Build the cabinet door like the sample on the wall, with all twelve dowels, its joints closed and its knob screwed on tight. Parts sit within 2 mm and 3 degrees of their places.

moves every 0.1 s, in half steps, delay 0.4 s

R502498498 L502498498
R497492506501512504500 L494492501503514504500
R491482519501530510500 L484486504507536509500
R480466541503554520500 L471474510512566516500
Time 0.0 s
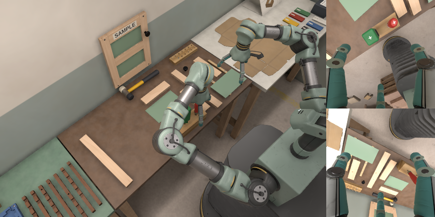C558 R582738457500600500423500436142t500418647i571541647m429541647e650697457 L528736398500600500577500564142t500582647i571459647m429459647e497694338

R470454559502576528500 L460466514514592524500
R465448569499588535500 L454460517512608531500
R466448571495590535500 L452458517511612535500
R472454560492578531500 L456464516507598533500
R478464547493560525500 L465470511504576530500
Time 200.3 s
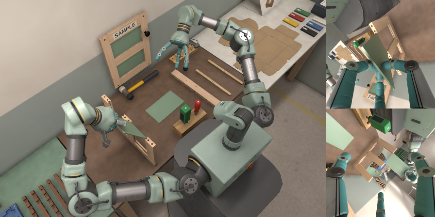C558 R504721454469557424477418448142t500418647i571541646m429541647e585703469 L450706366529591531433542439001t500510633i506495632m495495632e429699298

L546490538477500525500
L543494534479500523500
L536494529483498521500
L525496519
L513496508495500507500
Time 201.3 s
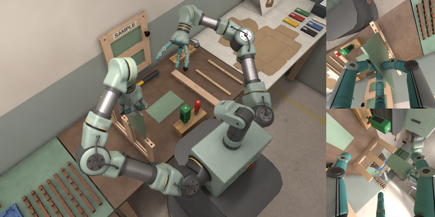C558 R505721454469557424477418448142t500418647i571541646m429541647e585703469 L464703378500600505427504431001t500510633i506495632m495494632e440678319

hold
hold
hold
hold
L500498498
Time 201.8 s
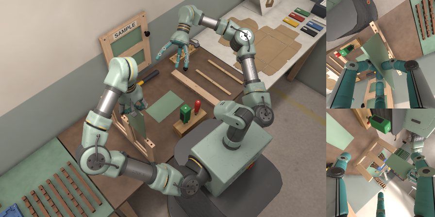C558 R505721454469557424477418448142t500418647i571541646m429541647e585703469 L464703378500600505427504431001t500510633i506495632m495494632e440678319

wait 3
L498508498500500498500
L494518499499500496500
L492532499499500494500
L494544497
L497562496499500496500
L500578498
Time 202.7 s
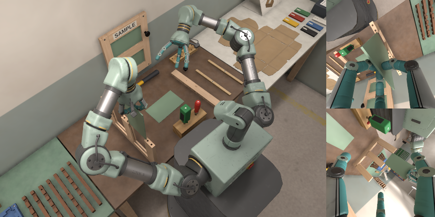C558 R505721454469557424477418448142t500418647i571541646m429541647e585703469 L463704378501600505427504432001t500510633i506495632m495495632e439679319

L502590498
L502596498
L502596498
L502598498
L502598498
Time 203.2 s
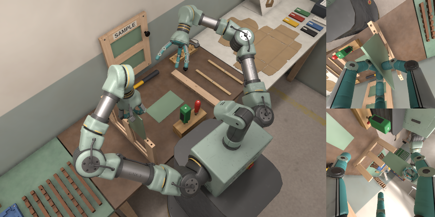C558 R505721454469557424477418448142t500418647i571541646m429541647e585703469 L462715378504600504427506431001t500510633i506495632m495495632e432689319

L502598498
L502594498
L502588498
L504570497
L504554497
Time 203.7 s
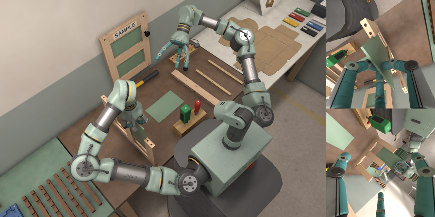C558 R505721454469557424477418448142t500418647i571541646m429541647e585703469 L462735378504600504427506431001t500510633i506495632m495495632e426703320

L502540498
L502532498t500488492i487509488m513509488
L502520498t500496497i495503496m505504496
Lt500501500i501500500m499500500
Lt500502500i502499500m498499500
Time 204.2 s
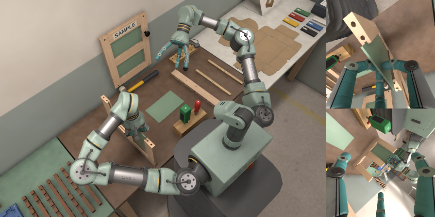C558 R505721454469557424477418448142t500418647i571541646m429541647e585703469 L462751378504600504427506431001t500510633i506495632m495494632e423712319

Lt500504500i503498500m497498500
Lt500504500i503498500m497498500
Lt500509500i508496500m491496500
Lt500506500i507497500m492497500
Lt500503500
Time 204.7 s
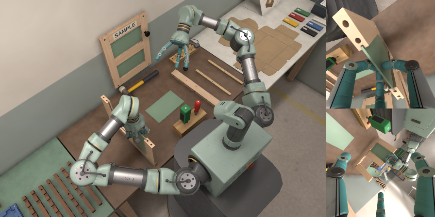C558 R505721454469557424477418448142t500418647i571541646m429541647e585703469 L462754378504600504427506431006t500512633i508493633m493493632e422714319

Li503500500m497500501
hold
hold
L502468500m499500500
L502438500
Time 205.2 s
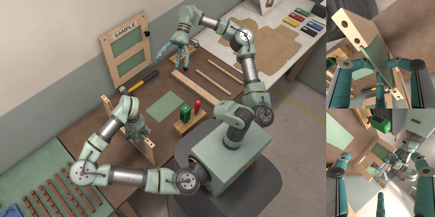C558 R505721454469557424477418448142t500418647i571541646m429541647e585703469 L462754378504600504427506431021t500519633i515490633m485490632e422714319

L502422500
L504426497
L504448497
hold
hold
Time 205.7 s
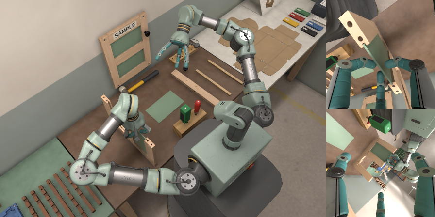C558 R505721454469557424477418448142t500418647i571541646m429541647e585703469 L462748378504600504427506431022t500519633i516491633m483490633e424710319

hold
hold
hold
R502492498e495492497 L502492500
R502482498e496482499 L502482500e500484502
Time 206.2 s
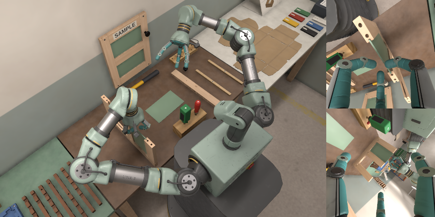C558 R505721454469557424477418448142t500418647i571541646m429541647e585703469 L462741378504600504427506431022t500519633i516491633m483490633e425706320

R502470498e496470499 L502470498e500470502
R502458498e496460499 L502458498e500458502
R504446497e494450499 L502446498e500448502
R504434497e494442497 L502434498e503438504
R502428498e492438497 L502428498e503434504
R502430498e492438497 L502430498e503436504
R502434498e492440499 L502434500e501438504
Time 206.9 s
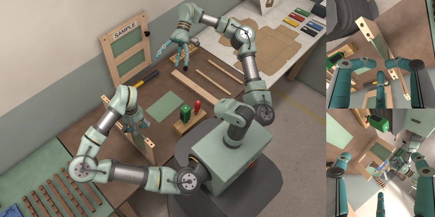C558 R505717454469557424477418448142t500418647i571541646m429541647e586697468 L462737378504600504427506431022t500519633i516491633m483490633e425700319

R502438498e494442499 L502438500e501440504
R502438498e494442501 L502438500e501442504
R502438498e494442501 L502438498e501442504
R501434496e494440499 L502434498e501438504
R501434496e494440499 L502434498e501438504
